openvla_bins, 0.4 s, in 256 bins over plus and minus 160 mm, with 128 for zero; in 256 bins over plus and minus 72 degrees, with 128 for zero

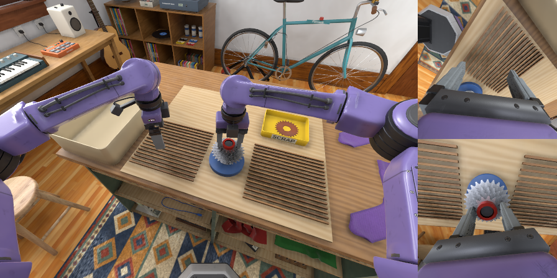R 69 13 622, 0 65 76, 100 3 -2, 56. L -162 -18 599, 0 64 77, -19 -75 63, 94. Base. Head 0 50. Camera 1432, 0 -64 -77

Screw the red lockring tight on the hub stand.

128 128 128 128 127 128 67 128 128 128 128 128 128 255 128 128 128 128 128
